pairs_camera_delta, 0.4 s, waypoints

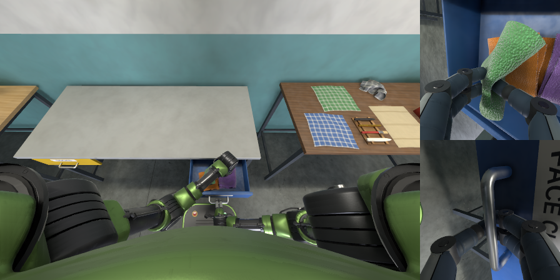R 54 395 901, 0 -35 94, 0 -94 -35, 0, tips 0 -1 143, 12 0 144, -12 0 144. L 15 213 877, -59 40 70, 80 30 51, 3, tips 0 8 143, 12 -12 147, -12 -13 147. Base. Head 0 60. Camera 1657, 0 -50 -87

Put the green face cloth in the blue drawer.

R: position x=+0 y=+0 z=-3 rotation rx=+0.0 ry=+0.0 rz=+0.1 thumb thumb_x=+0 thumb_y=+25 thumb_z=-18 index index_x=+0 index_y=-19 index_z=-12 middle middle_x=+0 middle_y=-19 middle_z=-12 | L: position x=+65 y=+19 z=+33 rotation rx=+0.0 ry=+2.1 rz=-1.2 grip=-3 thumb thumb_x=+0 thumb_y=-29 thumb_z=-19 index index_x=+0 index_y=+26 index_z=-14 middle middle_x=+0 middle_y=+26 middle_z=-13 | base forward=+0 left=+0 turn_left=+0.0
